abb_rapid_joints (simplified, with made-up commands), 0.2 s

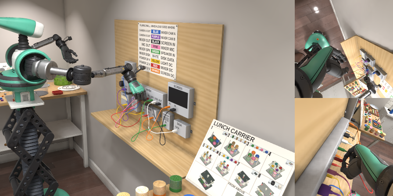R joints 82 53 -84 77 51 -89 123, 592 -423 214, 31 10 -95, -4 -99 -11, 0, tips 16 39 107, 19 52 109, 7 45 62, -10 43 56, -22 42 50. L joints -21 83 44 120 117 -75 134, 404 253 409, 35 -91 -21, -10 -25 96, 20, tips 15 -29 124, 21 -64 125, 4 -65 125, -12 -65 122, -28 -67 109. Torso joints 390. Base. Camera -301 -1935 737, 50 82 -28, 85 -52 1
T_ROB_R: MoveAbsJ [82.1,53.4,-83.6,76.6,50.7,-88.5,123.1], v10, fine, tool0;
T_ROB_R: g_MoveTo 0.0;
T_ROB_R: Set_thumb [16.3,38.8,106.9];
T_ROB_R: Set_index [19.0,51.8,108.5];
T_ROB_R: Set_middle [6.6,44.9,62.2];
T_ROB_R: Set_ring [-9.9,43.5,55.9];
T_ROB_R: Set_little [-22.4,41.8,50.3];
T_ROB_L: MoveAbsJ [-21.4,83.5,43.6,120.0,116.9,-75.0,133.8], v10, fine, tool0;
T_ROB_L: g_MoveTo 20.0;
T_ROB_L: Set_thumb [14.5,-29.2,124.0];
T_ROB_L: Set_index [21.0,-63.9,124.9];
T_ROB_L: Set_middle [4.1,-64.6,125.1];
T_ROB_L: Set_ring [-12.5,-64.6,121.7];
T_ROB_L: Set_little [-27.7,-67.4,109.2];
Set_torso [389.7];
Set_base [0.0,0.0,0.0];

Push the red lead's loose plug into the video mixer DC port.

T_ROB_R: MoveAbsJ [82.5,51.6,-83.4,73.8,50.4,-87.8,122.2], v60, fine, tool0;
T_ROB_R: g_MoveTo 0.2;
T_ROB_R: Set_thumb [21.3,62.3,89.4];
T_ROB_R: Set_index [24.6,30.1,89.9];
T_ROB_R: Set_middle [6.5,45.6,61.5];
T_ROB_R: Set_ring [-10.2,43.3,55.1];
T_ROB_R: Set_little [-21.5,42.2,50.7];
T_ROB_L: MoveAbsJ [-21.6,84.0,43.2,119.5,117.2,-74.6,133.5], v10, fine, tool0;
T_ROB_L: g_MoveTo 20.3;
T_ROB_L: Set_thumb [14.6,-29.0,124.0];
T_ROB_L: Set_index [21.0,-64.0,124.9];
T_ROB_L: Set_little [-27.6,-67.2,109.2];
